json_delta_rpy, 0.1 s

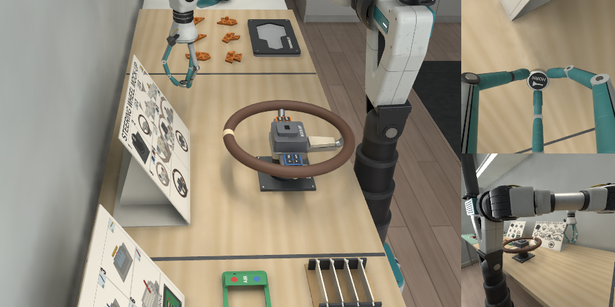R 562 -249 121, 1 -1 -100, 56 -83 1, 30, tips 0 -21 198, 18 10 199, -19 11 199. Base. Camera 568 1324 957, -8 -81 -58, -100 8 2

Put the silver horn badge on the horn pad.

{"arm": {"position": {"x": -17.1, "y": 20.5, "z": 5.9}, "rotation": {"roll": -0.1, "pitch": 0.0, "yaw": 7.7}, "grip": 0.09}}
